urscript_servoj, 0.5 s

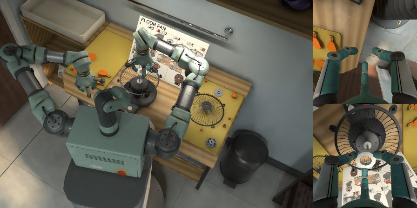R joints 97 16 -82 92 -126 125 -167, 488 -27 977, -1 0 -100, 94 35 -1, 44, tips 0 -29 146, 27 15 147, -27 15 146. L joints 109 53 -107 135 -112 97 -103, 357 226 910, 0 0 -100, -89 -45 0, 41, tips 0 28 147, 25 -14 146, -24 -14 146. Torso joints 292. Base. Camera -461 -213 2167, 54 6 -84, 18 -98 5
servoj([1.6905, 0.2788, -1.4238, 1.6142, -2.2040, 2.1744, -2.9094]) # right
rq_move(176) # right
set_thumb([0.000, -0.029, 0.146]) # right
set_index([0.027, 0.015, 0.147]) # right
set_middle([-0.027, 0.015, 0.146]) # right
servoj([1.9106, 0.9203, -1.8737, 2.3520, -1.9625, 1.6874, -1.7967]) # left
rq_move(182) # left
set_thumb([0.000, 0.028, 0.147]) # left
set_index([0.025, -0.014, 0.146]) # left
set_middle([-0.024, -0.014, 0.146]) # left
set_torso([0.292])
set_base([0.000, 0.000, 0.0000])

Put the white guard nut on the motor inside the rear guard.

servoj([1.6759, 0.2455, -1.4423, 1.5733, -2.2048, 2.1326, -2.9669]) # right
rq_move(202) # right
set_thumb([0.000, -0.020, 0.144]) # right
set_index([0.016, 0.009, 0.143]) # right
set_middle([-0.017, 0.009, 0.142]) # right
servoj([1.9104, 0.9212, -1.8732, 2.3522, -1.9619, 1.6867, -1.7970]) # left
rq_move(183) # left
set_base([0.000, 0.000, 0.0001])
